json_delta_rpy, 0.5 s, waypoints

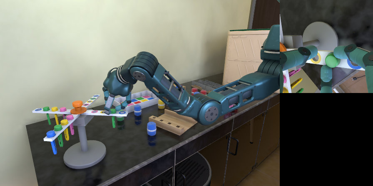R 299 592 217, 46 16 -88, -83 -28 -48, 29, tips 0 -24 152, 19 11 151, -19 11 151. Base. Camera -303 754 475, 86 -40 -32, -43 -90 -4

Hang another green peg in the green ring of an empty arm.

{"arm": {"position": {"x": 1.3, "y": -0.8, "z": 16.0}, "rotation": {"roll": -0.1, "pitch": 0.1, "yaw": -0.3}, "grip": 0.26, "thumb": {"thumb_x": 0.0, "thumb_y": -0.9, "thumb_z": 0.2}, "index": {"index_x": 3.7, "index_y": 2.2, "index_z": 0.5}, "middle": {"middle_x": -7.2, "middle_y": 4.4, "middle_z": 2.0}}, "base": {"forward": -0.1, "left": 0.0, "turn_left": 0.0}}
